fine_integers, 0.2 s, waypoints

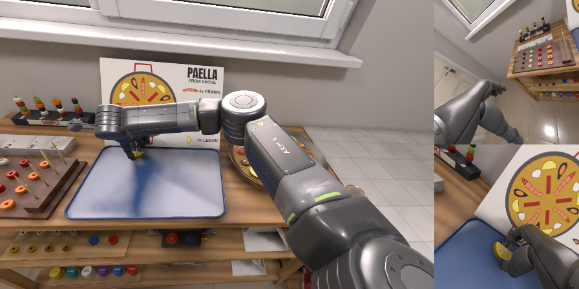R 652 -155 21, 0 0 -100, 81 -58 0, 23, tips 15 27 124, 23 65 125, 7 64 125, -10 40 61, -21 39 56. L 444 400 240, 0 0 -100, -100 0 0, 96, tips 15 12 123, 21 -106 124, 4 -106 125, -13 -107 122, -28 -104 102. Base. Head -39 34. Camera 140 -54 481, 56 -52 -65, -62 -78 10
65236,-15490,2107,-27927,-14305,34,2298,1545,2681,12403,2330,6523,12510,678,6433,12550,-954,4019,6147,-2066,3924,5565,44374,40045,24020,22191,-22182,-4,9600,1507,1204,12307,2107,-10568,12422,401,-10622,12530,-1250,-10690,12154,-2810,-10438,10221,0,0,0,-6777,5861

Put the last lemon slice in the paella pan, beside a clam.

65015,-15657,4593,-27975,-14334,-1,822,1585,3847,12073,2246,5846,12316,645,5759,12334,-954,4019,5847,-2066,3924,5365,44361,40034,24037,22196,-22187,-9,9600,1507,1204,12307,2107,-10568,12423,401,-10622,12530,-1250,-10690,12154,-2810,-10438,10221,2,-5,-1,-6748,5859
